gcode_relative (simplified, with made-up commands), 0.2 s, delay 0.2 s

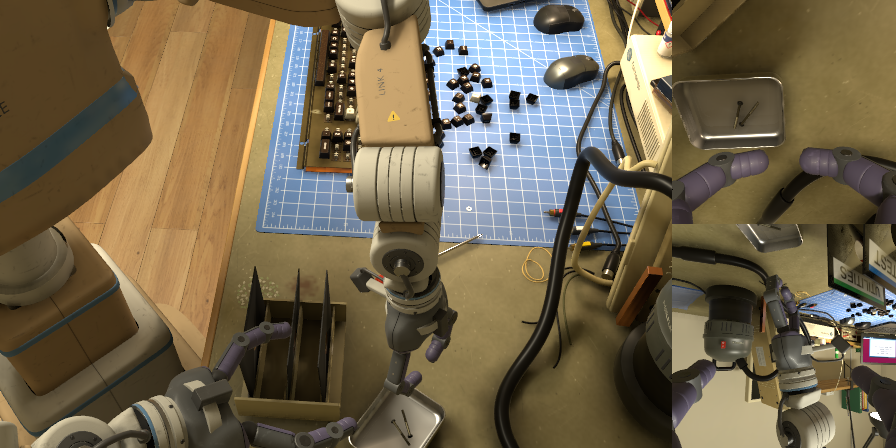R 479 140 223, 13 91 -39, -99 14 0, 105, tips 0 -61 146, 0 61 147. L 510 290 82, 20 4 -98, -20 98 0, 20, tips 0 19 130, 0 -18 131. Camera 728 -41 868, -46 40 -79, 66 75 0

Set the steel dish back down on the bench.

T1 G91 G1 X0.0 Y0.0 Z0.0 A0.0 B0.0 C0.0 S106.0
T2 G91 G1 X-0.2 Y0.3 Z2.4 A0.0 B0.0 C0.0 S20.1
